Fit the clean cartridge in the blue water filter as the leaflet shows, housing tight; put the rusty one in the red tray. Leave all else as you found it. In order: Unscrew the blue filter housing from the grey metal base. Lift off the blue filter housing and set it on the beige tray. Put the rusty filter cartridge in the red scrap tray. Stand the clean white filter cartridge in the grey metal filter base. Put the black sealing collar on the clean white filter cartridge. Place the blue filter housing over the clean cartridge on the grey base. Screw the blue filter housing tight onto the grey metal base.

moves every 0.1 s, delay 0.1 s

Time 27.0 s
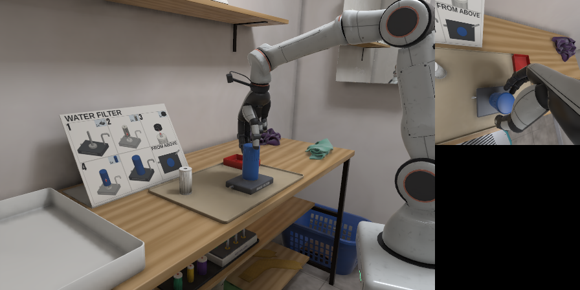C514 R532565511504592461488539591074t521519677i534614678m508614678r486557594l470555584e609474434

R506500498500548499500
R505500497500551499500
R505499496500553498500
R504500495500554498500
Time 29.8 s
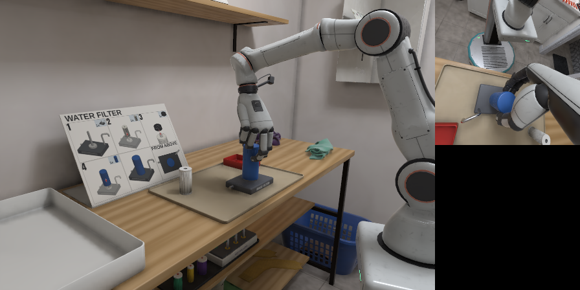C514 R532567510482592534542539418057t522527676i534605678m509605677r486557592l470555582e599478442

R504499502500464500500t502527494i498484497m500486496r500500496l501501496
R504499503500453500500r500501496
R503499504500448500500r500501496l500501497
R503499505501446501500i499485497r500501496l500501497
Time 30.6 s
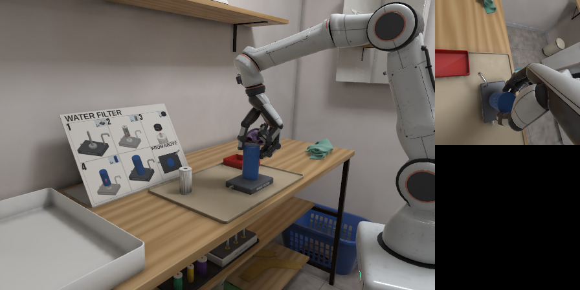C514 R533567510463592489589539523056t521527676i534604678m509605677r486558582l470558574e603476437

R497499504500447502500
R496499503500447502500
R496499502500448502500m500487497r500502499
R496499501500452502500
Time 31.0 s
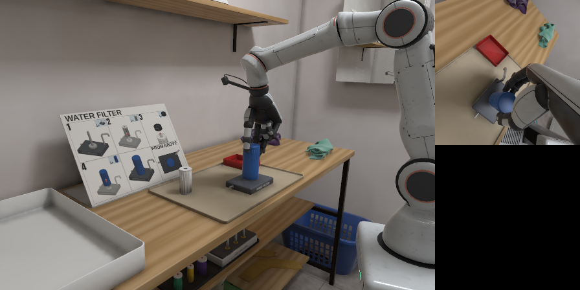C514 R533567511484592465543539582056t521527676i534604678m509605677r486559580l469559572e607474435

R496499500499454502500
R496499500499457502500
R496499499499457502500
R496499498498458501500
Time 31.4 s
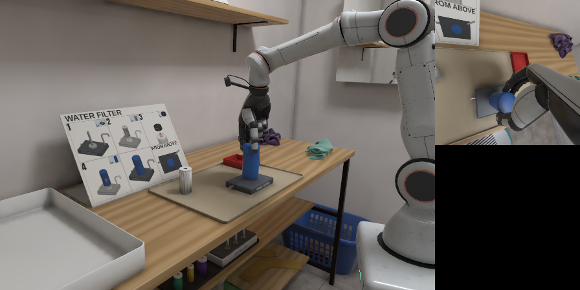C514 R532567511511592463478539590056t522526677i534603678m509604677r486561580l469559572e608474435

R497499497498459501500
R497500497498459501500
R498500496497459500500
R498499496497458500500
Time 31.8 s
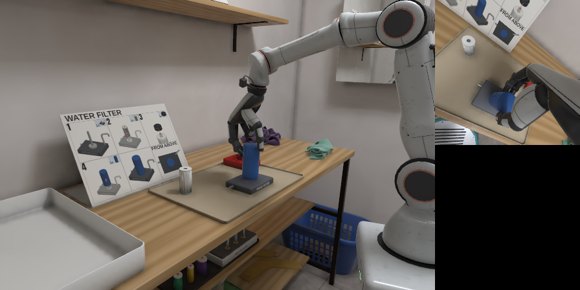C514 R532567511531592477428538559056t522526677i534603678m509604677r486561580l469559572e608475436

R499500496497458500500
R500500495498458499500
R500499495498456499500
R501500495498455498500
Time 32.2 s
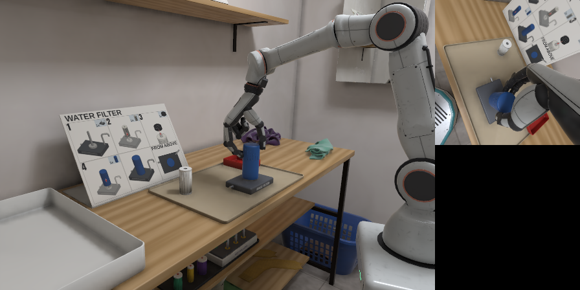C514 R531567511538592501408538503056t523526677i534603678m509604677r486561580l469559572e605476439

R502500495498456498500
R503499496498456498500
R503500496499455497500
R504500496499454497500
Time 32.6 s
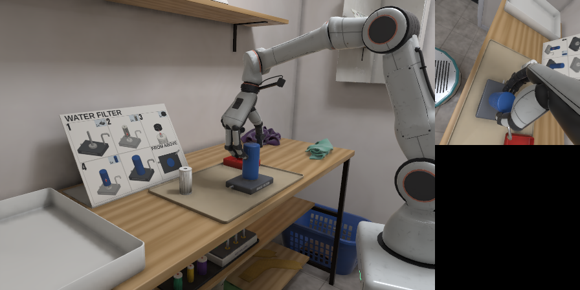C514 R531567510529593525427538443056t523527677i534603678m509604678r486561580l469559572e603477442

R505499497499454497500
R505500498500457497500
R504500499500466498500
R503500500501477498500
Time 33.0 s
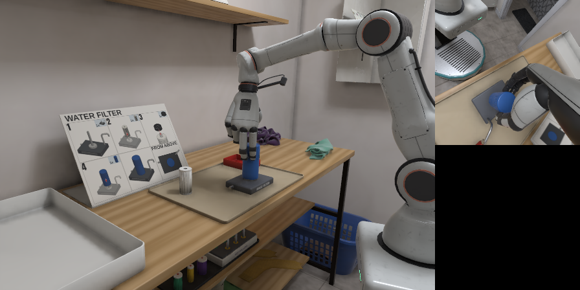C514 R532567509506592538480538410056t523527677i534603678m509604677r486561580l469559572e600478443

R501500500501490498500
hold
hold
Rt500523495i499489498m500490497
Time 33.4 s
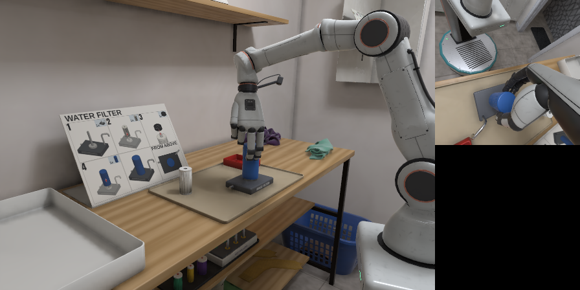C514 R532567509498593537501537407056t523527676i534603678m509604678r486561580l469559572e599479444

R500500500502502499500t500509499i499496500m500496499
R500500500502503499500t500499500i500501500m500501500
R500499500502505499500t500499500i500501500m500501500
R499499500501512500500t500498500i500501500m500502500
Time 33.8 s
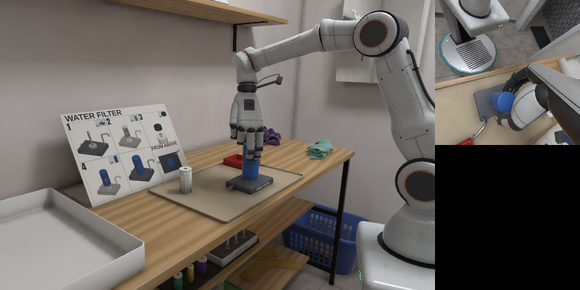C514 R532567509500593538499538407058t522526677i534605678m509605677r486561580l469559572e599479444

R499498500501521500500t500498500i500502500m500502500
R498496500501533500500t500495500i500505500m500505500r500499501l500499501
R497494501501543501500t500496500i499506500m500505500r500496504l500498505
R497493502501547501500r500497509l501496506
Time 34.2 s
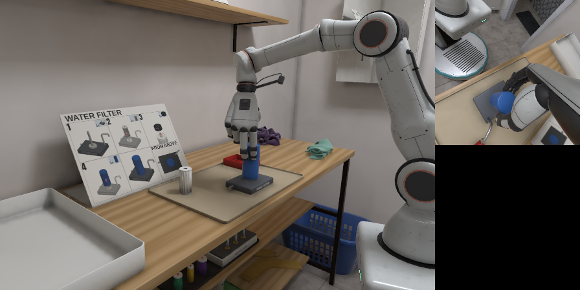C514 R532566510513592536471539413064t522523677i535608678m509608678r486561580l469559572e599479444

R498494502501548501500t499500500r500500506l501498507
R498496502501546501500r500500504
R499497503501545501500r500500503l501499503
R500498504501545502500l501500502
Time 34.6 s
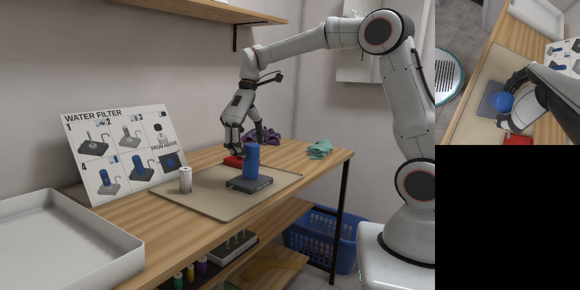C514 R531564510535592519421540453070t521520677i534612678m509612678r486558588l469556580e602478443

R501498504502544504500r500500503l501500503
R502499503502544505500r500500503
R503498502503541506500r500500503l500500502
R504498501504539507500r500499502
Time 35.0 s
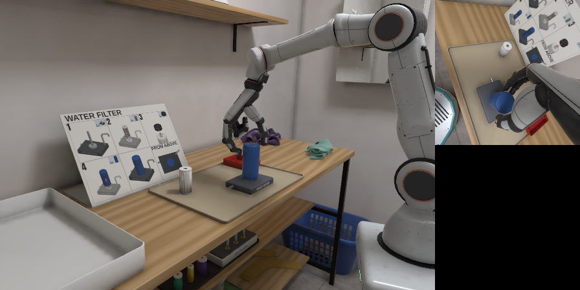C514 R531564511536593493408537515070t521520677i534612678m509612678r486558592l470555583e606475439

R505498500505538507500
R504498500505535506500
R503499499505532505500
R503499499506531504500
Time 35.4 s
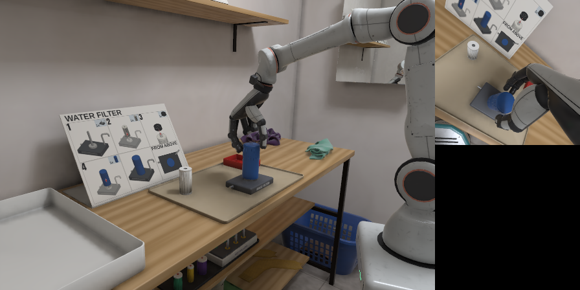C514 R532564511520596481429527565070t521521677i534612678m509612678r486557594l470555584e614472430

R503499498506530503500
R502499498506529502500
R502499498506529501500
R503500498506531500500
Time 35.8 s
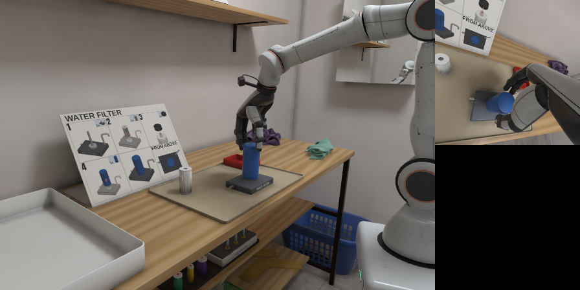C514 R532564511506598482465518592070t521521677i534612678m509612678r486557594l470555584e618471424

R502500498507533499500
R501501498507535498500
R500502497508539497500
R500504497508545496500
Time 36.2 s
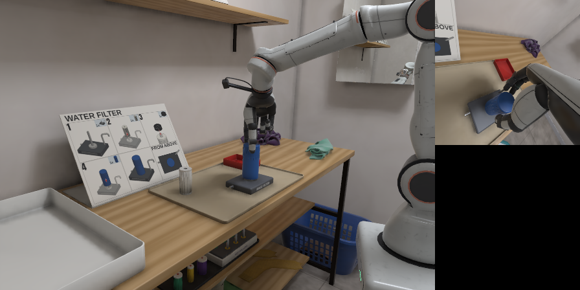C514 R532564511498600491514509599070t521521677i534612678m509612678r486557594l470555584e615472425

R500505498506544496500
R500505499502536496500
R501504499500524497500
R501502499499512499500
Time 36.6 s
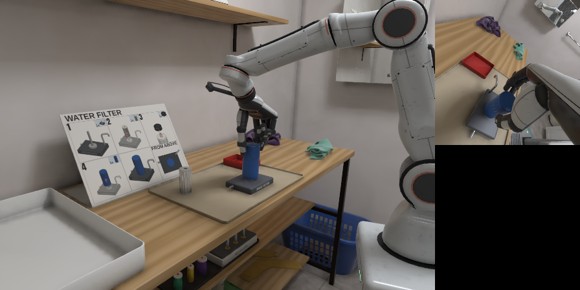C514 R532566510499600501569500572070t521521677i534613678m509612678r486557594l470555584e600476432

hold
hold
hold
R501500500500499499500t500505500i500495500m500495500
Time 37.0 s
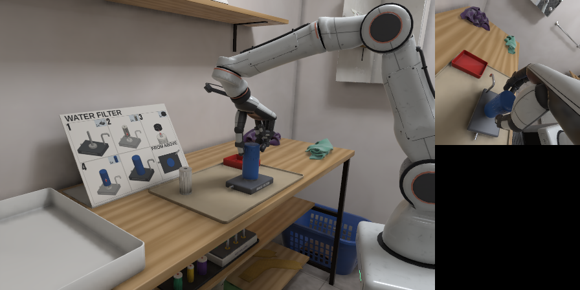C514 R532566510500600500576500564070t521521677i534613678m509612678r486557594l470555584e597477434

R501500500500498500500
R500499500500498500500t500505500i500495500m500496500
R501498500500498500500t500504500i500495500m500496500
R501499499500498500500t500504500i500495500m500496500
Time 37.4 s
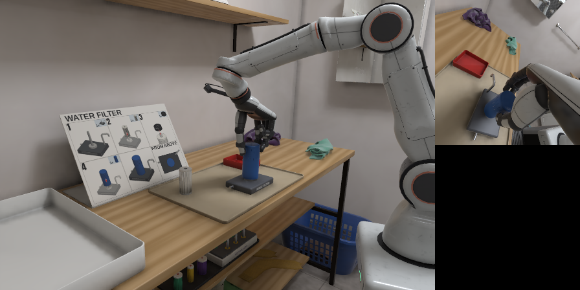C514 R532566510500600500575500566060t521526677i534607678m509607678r486557594l470555584e597477434

R501500499500498500500t500504500i500495500m500496500
R501499500500497500500t500504500i500495500m500496500
R501499500500494500500t500500499i500499500m500500501
R501499499500487500500t500510498i499496499m500496499r500501498l500501499
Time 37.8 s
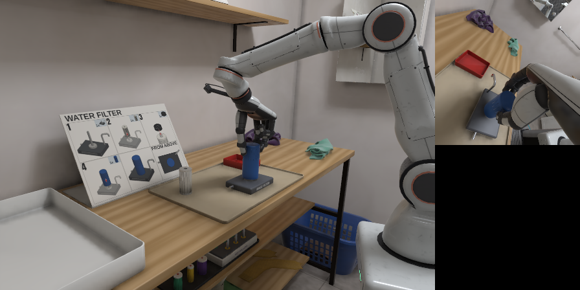C514 R532566510500600500572500570053t521528677i534602678m509603678r486557594l470555584e598477434

R501499499500479501500t501521496i499491498m500492497r500500496l501501496
R501499499500468501500t502528494i499487497m500487496r500500496
R501499499500458500500t502526494r500500496l501501496
R502499499500453501500t502527494i498486497m499487496r500500496l501501497
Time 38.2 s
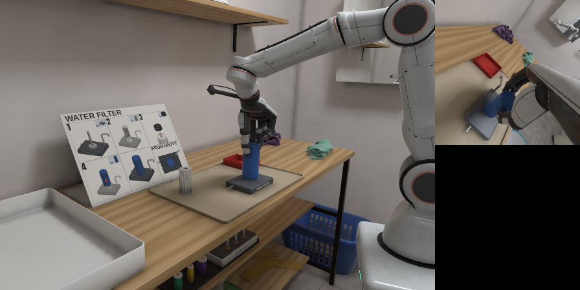C514 R532567510501600499540500592049t522531676i534601678m509602678r486557590l470556581e606474429

R502499499500455501500r500500496l501501497
R502499499500461501500r499501496l500501497
R502500499500468502500m500487496r499501496l500501497
R502500500500471502500
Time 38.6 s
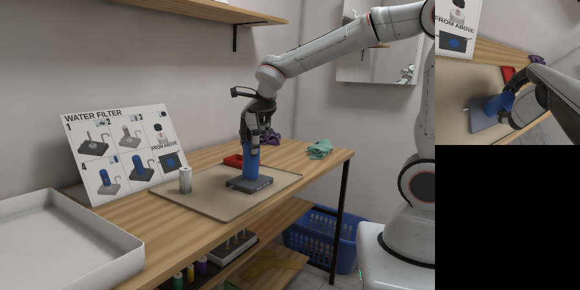C514 R532566510502600500477501597049t522531676i533601678m508602677r486558585l470558576e621471420

R502500500500474501500r500501496l500501497
R502500500499479501500
R502500500499480501500
R502500500499480501500i499486497r500502499
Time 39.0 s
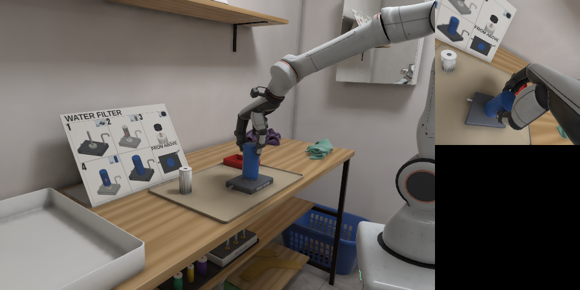C514 R532566510501600500443501582049t522531676i533601678m509602677r486558581l469559573e625471417

R502500500499481501500
R502499500499481501500
R502498500499480500500r499502499
R501498500499479500500
